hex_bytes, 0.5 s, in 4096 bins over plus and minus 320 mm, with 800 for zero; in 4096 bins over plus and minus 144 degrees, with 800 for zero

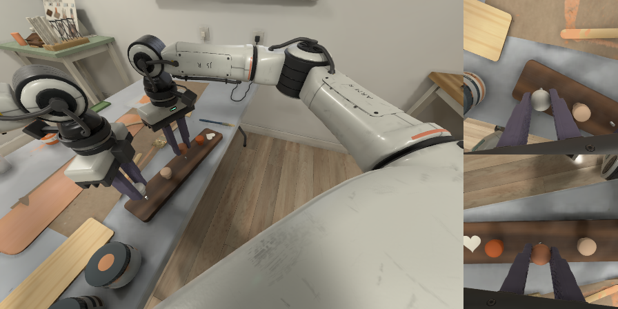R -161 359 348, 0 100 1, -63 1 -78, 30. L -244 361 200, 0 100 0, -10 0 100, 30. Base. Camera 437, 0 75 66, 100 0 0

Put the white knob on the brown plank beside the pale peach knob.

8037FE86C800800800FFF80280386C800800800FFD800800800
